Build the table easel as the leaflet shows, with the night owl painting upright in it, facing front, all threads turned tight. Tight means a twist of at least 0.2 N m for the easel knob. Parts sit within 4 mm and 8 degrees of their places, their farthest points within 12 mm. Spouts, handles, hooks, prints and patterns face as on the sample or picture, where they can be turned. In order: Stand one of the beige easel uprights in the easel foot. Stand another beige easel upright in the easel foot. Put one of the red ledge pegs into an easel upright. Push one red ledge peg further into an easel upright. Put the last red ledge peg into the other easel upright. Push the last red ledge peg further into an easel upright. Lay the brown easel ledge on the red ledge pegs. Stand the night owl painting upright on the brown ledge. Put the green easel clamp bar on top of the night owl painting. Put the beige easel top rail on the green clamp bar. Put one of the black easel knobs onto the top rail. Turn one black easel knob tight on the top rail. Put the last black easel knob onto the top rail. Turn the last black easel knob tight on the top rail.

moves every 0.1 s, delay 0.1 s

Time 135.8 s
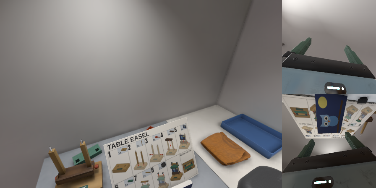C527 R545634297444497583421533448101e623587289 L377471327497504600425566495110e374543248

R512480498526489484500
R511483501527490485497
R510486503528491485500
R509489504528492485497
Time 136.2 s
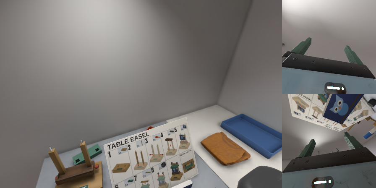C527 R551625296428483567443569456095e629573287 L377471327497504600425566495110e374543248

R508492506528494486500
R507494508529494486497
R506497509529494486500
R506499510529495486497
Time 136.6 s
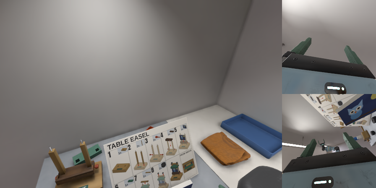C527 R554621298417475549464592486089e631565286 L377471327497504600425566495110e374543248

R505502510529495487500
R504504511529495487497
R503506512529495487500
R502508512530495487497
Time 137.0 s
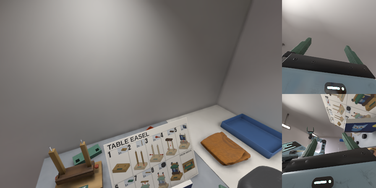C527 R557622302408475531483595526083e631562285 L377471327497504600425566495110e374543248

R501510512530494487500
R500512512529494488497
R499514513529493488500
R498516513529491488497
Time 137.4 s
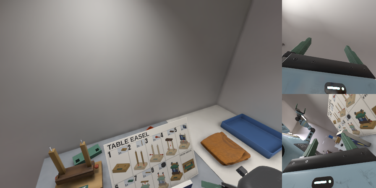C527 R557626308402483513496576564077e631562286 L377471327497504600425566495110e374543248

R498519512529490488500
R497521512528489489497
R495523511527487489500
R494524510527486489497
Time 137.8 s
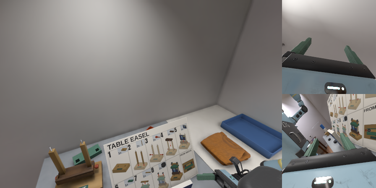C527 R557634313400499494494543590071e629565289 L377471327497504600425566495110e374543248

R494526509525484490500
R494526507523484491497e489511515
R495522505517487493500
R496514503511491495497
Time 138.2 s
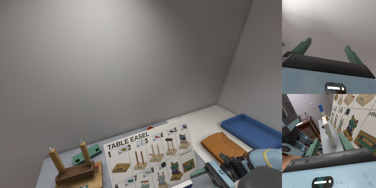C527 R554645317405519475476509597065e626569294 L377471327497504600425566495110e374543248

R498507501505495498500
R499502500501499499497
R500500500500500500500
R501500500500500500497
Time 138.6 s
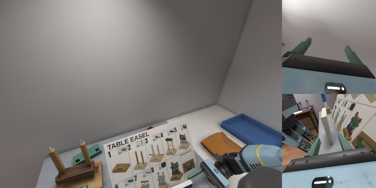C527 R553649318409526469468500595059e624571296 L377471327497504600425566495110e374543248

hold
R500500500500500500497
hold
R500500500500500500497
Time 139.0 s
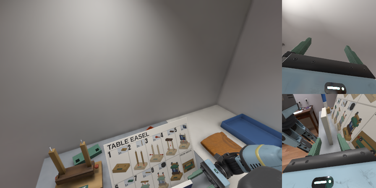C527 R553649318409526469468500595053e624571296 L377471327497504600425566495110e374543248

hold
R500500500500500500497
hold
R500500500500500500497
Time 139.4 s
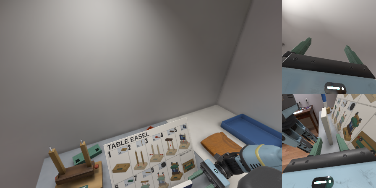C527 R553649318409526469468500595047e624571296 L377471327497504600425566495110e374543248

hold
R500500500500500500497
R496502498
R491504496499500500497
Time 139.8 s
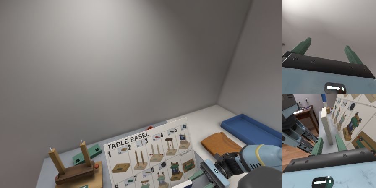C527 R553649318409526469468500595041e624571296 L377471327497504600425566495110e374543248

R485506494
R481507493
R482507493
R485505495
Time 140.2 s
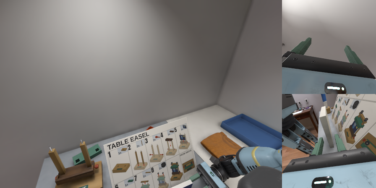C527 R547652315409525468468500595038e622573298 L377471327497504600425566495110e374543248

R488503496
R491503497
R495502498
hold
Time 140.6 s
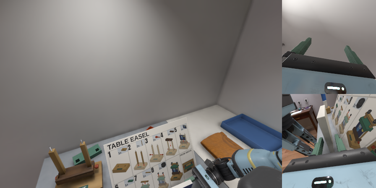C527 R542654314409526469468500595038e621575299 L377471327497504600425566495110e374543248

hold
R500500500500500500497
R500500500500500500496
hold
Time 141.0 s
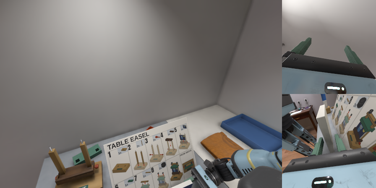C527 R541654313409526469468500595035e621575299 L377471327497504600425566495110e374543248

R500500500500500500497
hold
R500500500500500500497
hold
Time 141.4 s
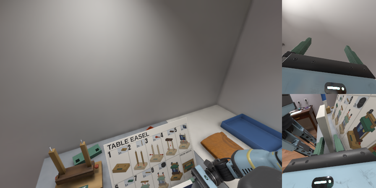C527 R541654313409526469468500595031e621575299 L377471327497504600425566495110e374543248

R500500500500500500497
hold
R500500500500500500497
hold
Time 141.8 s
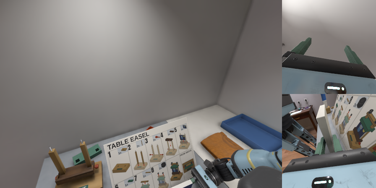C527 R541654313409526469468500595025e621575299 L377471327497504600425566495110e374543248

R500500500500500500497
hold
R500500500500500500497
hold
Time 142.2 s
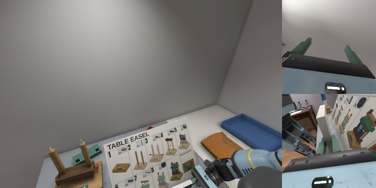C527 R541654313409526469468500595019e621575299 L377471327497504600425566495110e374543248

R500500500500500500497
hold
hold
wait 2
R500496500
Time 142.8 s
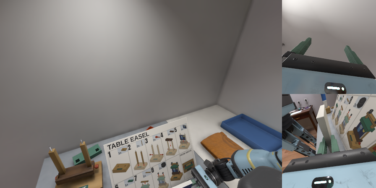C527 R541654313409526469468500595014e621575299 L377471327497504600425566495110e374543248

R500490500
R499479501500500499500
R497468502500500497500
R491458504500501493500
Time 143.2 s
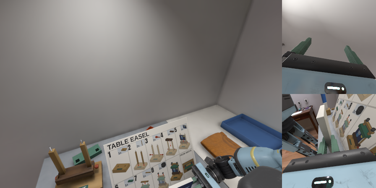C527 R541647314409527469468501595014e623572297 L377471327497504600425566495110e374543248

R485453507500501490500
R481450509501502487500
R479451511501502484500
R478451512501503483500
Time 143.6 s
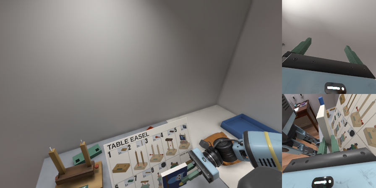C527 R534627317414542471470505595014e628561291 L377471327497504600425566495110e374543248

R478451512501504484500
R478451512501504484500
R478450512500504483500
R477449513501505483500
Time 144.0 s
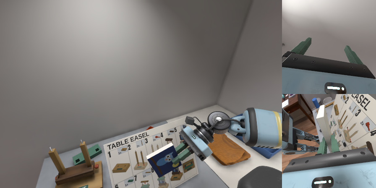C527 R525606323426563476477509597014e629557291 L377471327497504600425566495110e374543248

R478449513502505483500e475495535
R479450512502505484500e470489538
R480451512502505484500
R484462510501505488500
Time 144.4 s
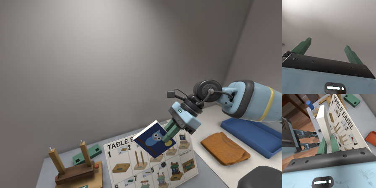C527 R515584328443580483486511599014e619555305 L377471327497504600425566495110e374543248

R489475507501503492500
R495487503
R499495500500501499500
hold
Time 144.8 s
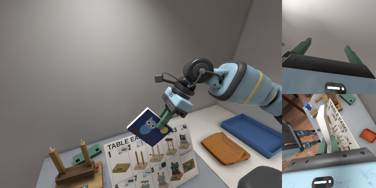C527 R511574331451586486491511599014e609550315 L377471327497504600425566495110e374543248

R500500500
hold
B500500506
B500500519
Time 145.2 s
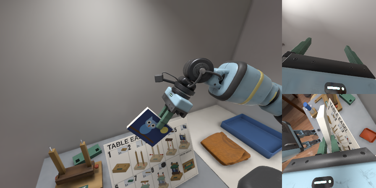C527 R511574331451586487492511599014e609550315 L377471327497504600425566495110e374543248

B500501535
B500501548
B500501559
B500501567
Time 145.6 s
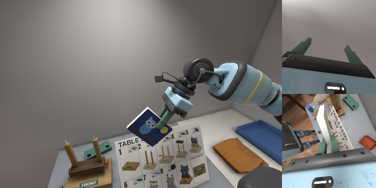C527 R511574331451586487492511599014e611550313 L377471327497504600425566495110e375543251

R500500500 B500501571
B500501571
B500501568
B500501561
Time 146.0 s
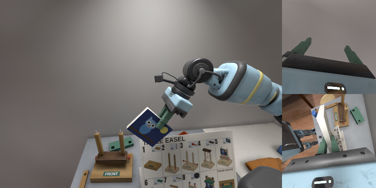C527 R511574331451586487492511599014e611550313 L377471327497504600425566495110e375543252

B500500551
B500500538
B500500523
hold
